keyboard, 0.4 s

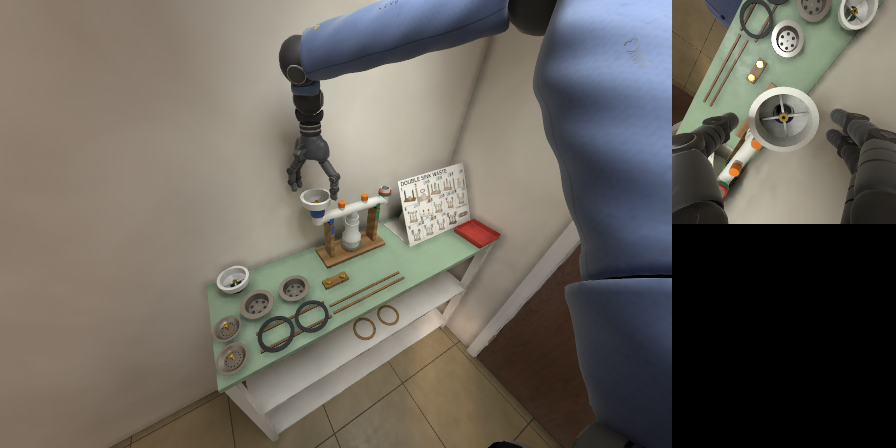R -72 368 652, 0 100 0, -89 0 46, 120, tips 0 -72 176, 15 71 178, -15 71 178. Base. Head -8 38. Camera 718, 0 62 78, 100 0 0

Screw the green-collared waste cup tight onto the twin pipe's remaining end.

> a50 s40 q6
